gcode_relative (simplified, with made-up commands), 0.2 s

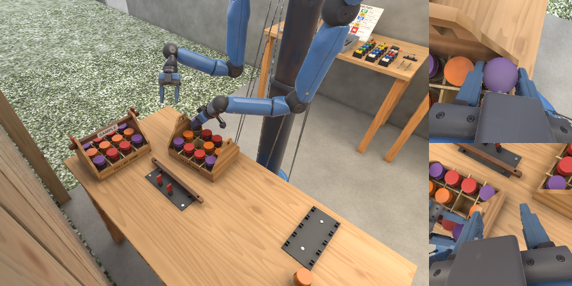R 419 -299 1076, 48 42 -77, 65 -76 0, 57. L 333 -210 950, 7 -64 -77, -99 -11 0, 49. Base. Camera 996 540 1759, -53 -50 -69, -69 72 1

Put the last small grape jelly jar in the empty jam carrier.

T2 G91 G1 X-0.2 Y-0.1 Z-21.1 A0.0 B0.0 C0.0 S37.9
